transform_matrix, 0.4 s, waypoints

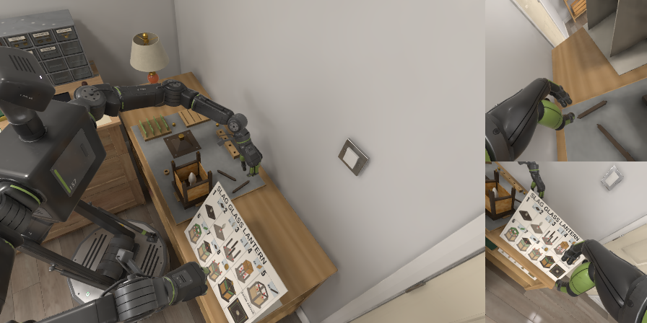R 523 -260 343, 0 1 -100, 65 76 0, 41, tips 15 19 124, 24 75 126, 6 75 125, -10 41 66, -22 39 59. L 602 301 111, -1 0 -100, -78 63 1, 17, tips 15 -30 125, 23 -62 125, 7 -63 126, -10 -40 66, -21 -39 59. Base. Camera 636 -458 1130, -5 62 -78, 98 18 8
right matrix: -0.762 0.648 -0.003 0.523 0.648 0.762 0.009 -0.260 0.007 0.005 -1.000 0.343; gripper: 0.041; thumb: 0.015 0.019 0.124; index: 0.024 0.075 0.126; middle: 0.006 0.075 0.125; ring: -0.010 0.041 0.066; little: -0.022 0.039 0.059
left matrix: -0.626 -0.780 -0.007 0.602 -0.780 0.626 0.000 0.301 0.005 0.006 -1.000 0.111; gripper: 0.017; thumb: 0.015 -0.030 0.125; index: 0.023 -0.062 0.125; middle: 0.007 -0.063 0.126; ring: -0.010 -0.040 0.066; little: -0.021 -0.039 0.059
base: 0.000 0.000 0.000

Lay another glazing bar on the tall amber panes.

right matrix: -0.762 0.648 -0.003 0.523 0.648 0.762 0.010 -0.260 0.009 0.006 -1.000 0.343; thumb: 0.014 0.019 0.124; little: -0.021 0.039 0.058
left matrix: -0.624 -0.781 -0.002 0.603 -0.781 0.624 0.003 0.301 -0.001 0.003 -1.000 0.065; gripper: 0.018
